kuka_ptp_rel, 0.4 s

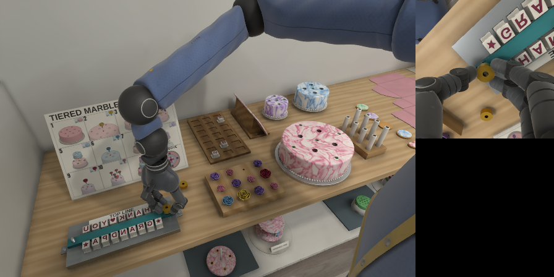R joints 82 25 -104 109 -76 -13 162, 636 -36 906, 0 0 -100, 98 20 0, 18, tips 0 -23 177, 15 18 178, -15 18 177. Torso joints 850. Camera 244 271 1563, 46 -62 -64, -82 -57 -3

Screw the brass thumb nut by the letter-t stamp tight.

PTP_REL {A1 2.50, A2 -0.59, A3 -3.64, A4 0.13, A5 3.10, A6 1.37, A7 -27.65}
GRIP(29.7)
SET_thumb({thumb_x 0.0, thumb_y -8.2, thumb_z 0.9})
SET_index({index_x 0.0, index_y 7.7, index_z 0.6})
SET_middle({middle_x 0.0, middle_y 7.6, middle_z 0.7})
SET_torso({t1 1.6})
